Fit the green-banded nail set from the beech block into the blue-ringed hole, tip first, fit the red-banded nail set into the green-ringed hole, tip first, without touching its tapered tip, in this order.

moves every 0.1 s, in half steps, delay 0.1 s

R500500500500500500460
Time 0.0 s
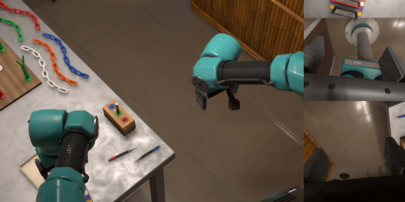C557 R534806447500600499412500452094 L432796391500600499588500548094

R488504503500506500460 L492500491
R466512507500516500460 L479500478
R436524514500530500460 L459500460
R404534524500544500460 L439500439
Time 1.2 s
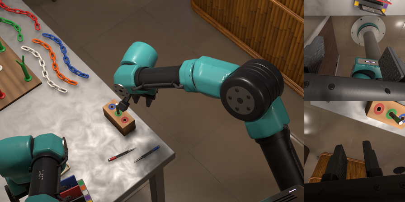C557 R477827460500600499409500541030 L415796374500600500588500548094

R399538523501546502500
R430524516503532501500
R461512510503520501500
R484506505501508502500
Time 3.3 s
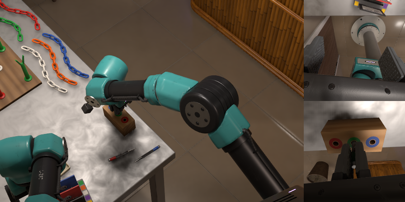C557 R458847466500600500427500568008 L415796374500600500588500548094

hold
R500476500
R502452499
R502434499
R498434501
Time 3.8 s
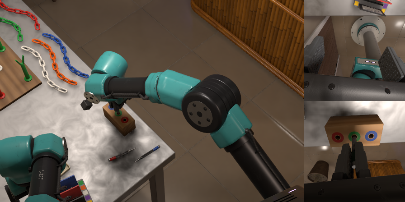C557 R458841465500600500427500568008 L415796374501600500588500548094

R488452515
R479476527
R476500529
R478510525
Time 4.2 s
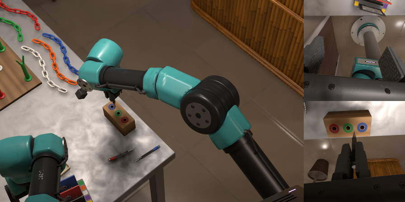C557 R455832469500600500427500568008 L415796374500600500588500548094

R487510517
hold
hold
hold
R500522500
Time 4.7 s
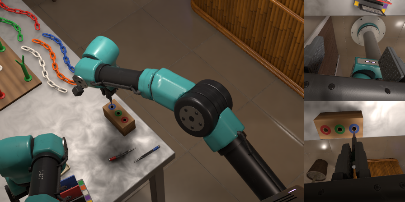C557 R453834472500600500427500568008 L415796374500600500588500548094

R498544501
R498548501
R500534500
R500524500
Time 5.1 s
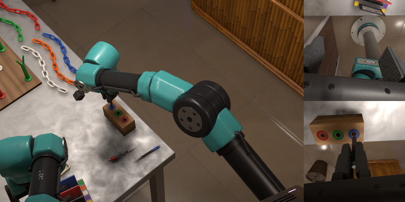C557 R453841472500600500427500568008 L415796374500600500588500548094

R500516500
R500508500
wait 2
R502504499
R503504498
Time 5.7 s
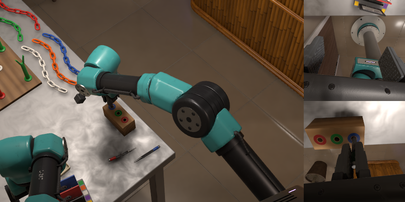C557 R453844472500600500427500568008 L415796374500600500588500548094

R502504499
hold
hold
R500500500
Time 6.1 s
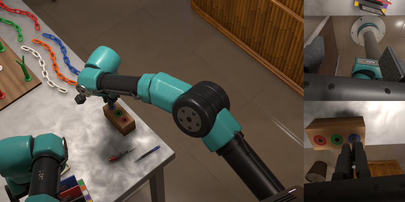C557 R453844472500600500427500568008 L415796374500600500588500548094

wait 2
R500514500
R498524501
R500518500
R500504500
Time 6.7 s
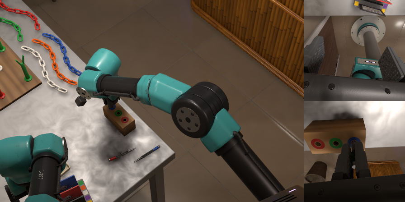C557 R453848472500600500427500568008 L415796374500600500588500548094

hold
hold
R500502500500500500510
hold
hold
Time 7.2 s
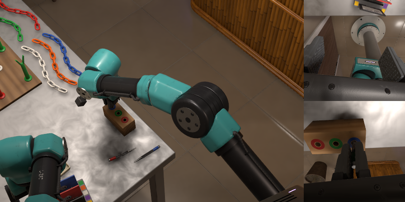C557 R453848472500600500427500568010 L415796374500600500588500548094

hold
hold
hold
R500482500500500500512
R500462500
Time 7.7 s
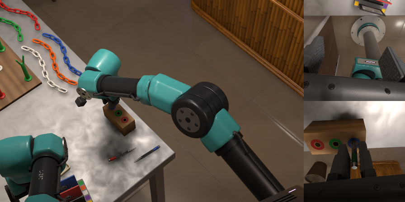C557 R453848472500600500427500568018 L415796374500600500588500548094

R500434500
R501422497
R499438475501506497500
R498472447503514493500
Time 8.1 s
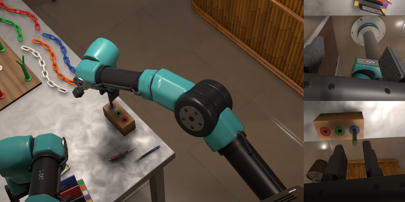C557 R453833471500600500427500569030 L415796375501600500588500548094

R496514411505522490500
R493548379507530489500
R491580364509534488500
R494592369510532489500
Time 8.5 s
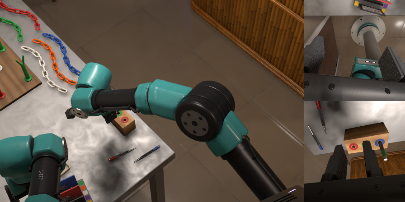C557 R452839450508600504442502581030 L415796374501600500588500548094

R495578397508526490500
R496552434506518494500
R498528466
R500506488500502500500
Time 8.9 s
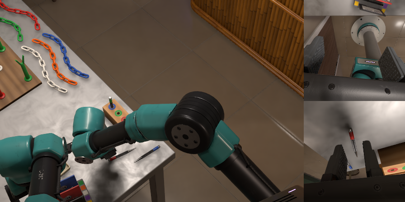C557 R451854430515598508456500590030 L415796374501600500588500548094

hold
hold
R510520505
R521542511
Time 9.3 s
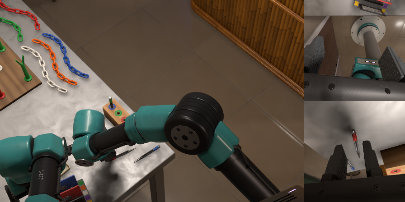C557 R451854429515599508456500590030 L415796374500600500588500548094

R522552510
R518550506500498500488
R509538504
R503522501
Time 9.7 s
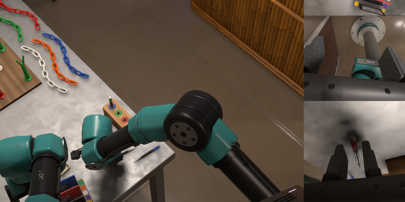C557 R455864431515599508456500590027 L415796374501600500588500548094

R500508500
hold
R500504500500500500482
hold
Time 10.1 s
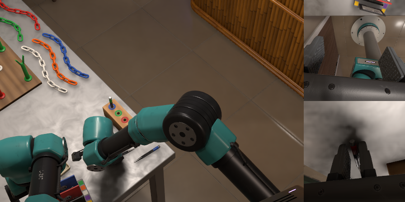C557 R456866431515599508456500590014 L415796374500600500588500548094

hold
hold
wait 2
R501480509495500510500
R503454517489500524500
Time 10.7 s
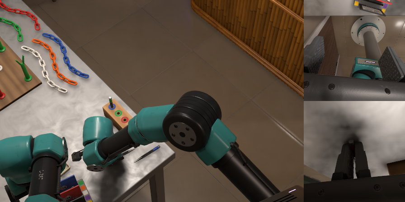C557 R456866431515599507456500590008 L415796374500600500588500548094

R508416528479500539500
R509390534472498553500
R510386539469498560500
R510400539468498558500
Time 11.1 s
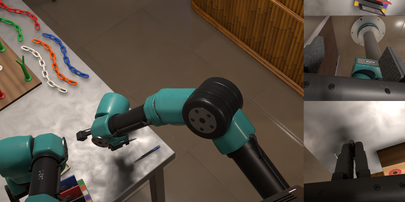C557 R457850437488599494455500589008 L415796374501600500588500548094

R508428540468498558500
R508460540469498560500
R509480541468498562500
R512486542466498563500
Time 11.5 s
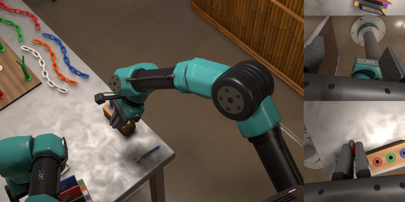C557 R459835445448581472454501589008 L415796374501600500588500548094

R514488545466500566500
R515486547466500566500
R515486543472498557500
R512492530480498543500
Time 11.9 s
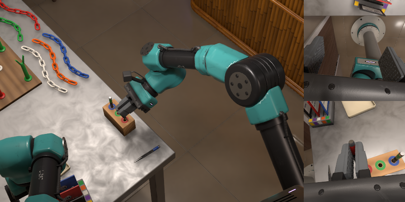C557 R462832454419540457454501589008 L415796374500600500588500548094

R506496517488500526500
R503498508495500510500
R500498500498500504500
hold
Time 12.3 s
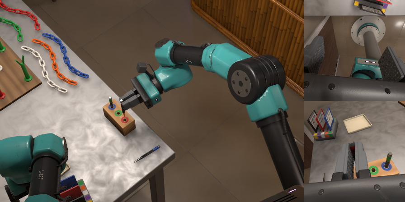C557 R463830459413518454454500589008 L415796374500600500588500548094

R500502500
hold
hold
hold
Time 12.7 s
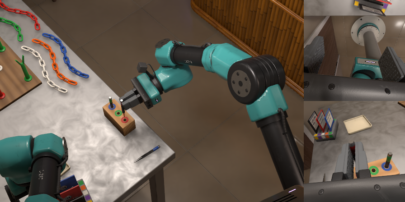C557 R463831459413517454454500589008 L415796374500600500588500548094

hold
R480506522
R464510541
R471514532
R488514515
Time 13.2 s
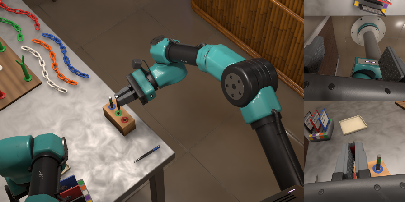C557 R459832464413517454453500588008 L415796374500600500588500548094

R496526505
R498536501
R500538500
R500534500
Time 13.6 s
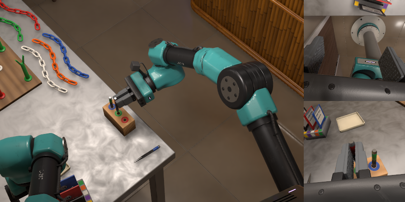C557 R458837465413517454454500589008 L415796375500600500588500548094

R500524500
R500514500
R500508500
hold
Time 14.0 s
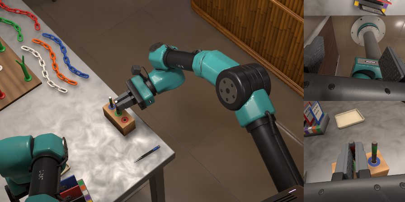C557 R458842465413516454454500589008 L415796374500600500588500548094

R500508500501500497500
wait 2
R502508499
R502506499
hold
R501506502
R498506501
hold
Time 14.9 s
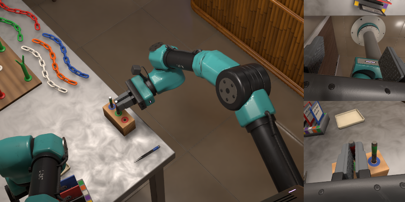C557 R458842465413516454453500589008 L415796374500600500588500548094

R497506499
R499506498
R501506497
R503506498
R502506499
R500508500
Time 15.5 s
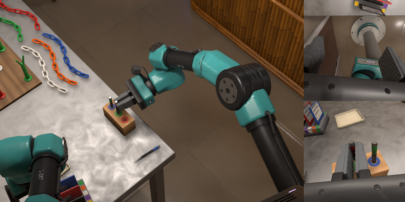C557 R458842465412516455454499589008 L415796374500600500588500548094

hold
hold
hold
hold
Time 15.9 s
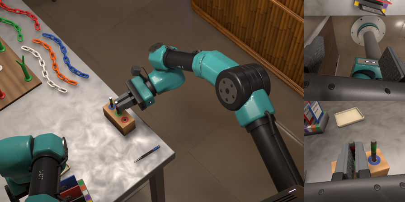C557 R458843465413517454454500589008 L415796374500600500588500548094

hold
R499498498
hold
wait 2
R500512500
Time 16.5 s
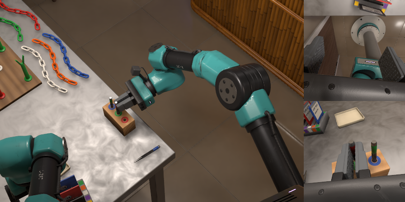C557 R458843465413517454454500589008 L415796374500600500588500548094

R500524500
R500520500
hold
R500504500
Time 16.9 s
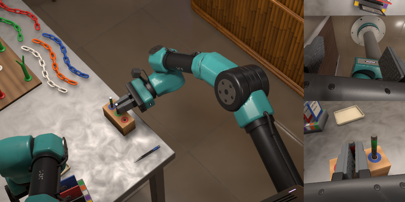C557 R458846465413517454454500589008 L415796374500600500588500548094

hold
R500504500502500499510
hold
hold
R500498500500500500500
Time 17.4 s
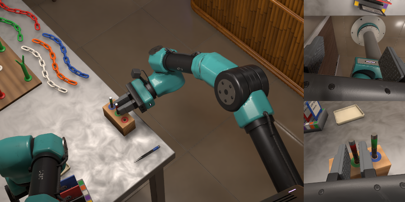C557 R458847465413517454454500589018 L415796374500600500588500548094

R503498501
R515492509
R532482518
R552460527
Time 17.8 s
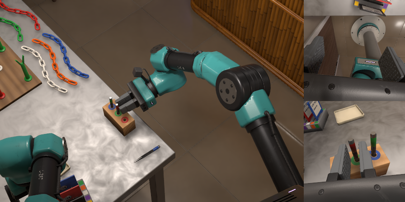C557 R460845467413517454454500589018 L415796374501600500588500548094

R561440530500500500512
R552434527
R532446518
R517468508
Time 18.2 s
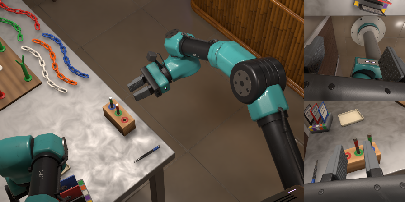C557 R471833472413517454454500589030 L415796374501600500588500548094

hold
hold
hold
hold
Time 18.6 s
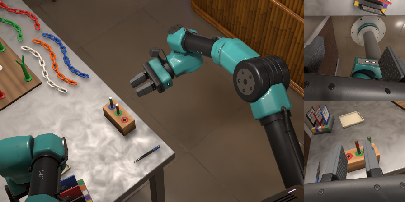C557 R473830473413517454454500589030 L415796374501600500588500548094

hold
hold
hold
hold
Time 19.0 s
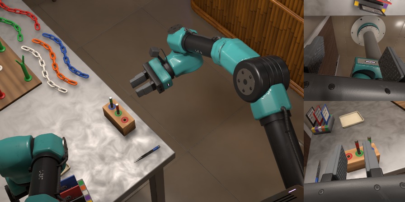C557 R473830473413517454454500589030 L415796374500600500588500548094

hold
hold
hold
hold
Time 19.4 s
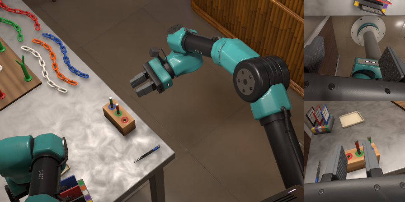C557 R473830473413517454454500589030 L415796374500600500588500548094

done
